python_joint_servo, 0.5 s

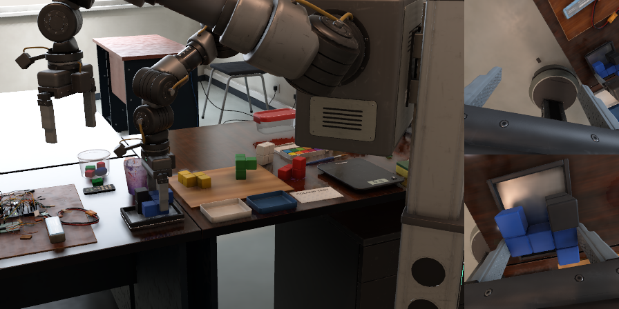R joints 88 -7 -120 69 -61 8 121, 539 2 52, 0 0 -100, 73 -68 0, 91. L joints 121 29 -123 94 -71 26 152, 560 272 303, 0 0 -100, 0 -100 0, 110. Torso joints 737. Base. Camera -187 1159 621, 39 -86 -32, -91 -41 -1
right.servo_j([1.535, -0.129, -2.097, 1.196, -1.070, 0.148, 2.118])
right.gripper.move(0.091)
left.servo_j([2.113, 0.506, -2.145, 1.644, -1.246, 0.446, 2.645])
left.gripper.move(0.110)
torso.move(0.737)
base.move(0.000, 0.000, 0.000)

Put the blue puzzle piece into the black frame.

right.servo_j([1.505, -0.138, -2.109, 1.164, -1.055, 0.137, 2.102])
right.gripper.move(0.081)
left.servo_j([2.114, 0.506, -2.145, 1.645, -1.246, 0.446, 2.646])
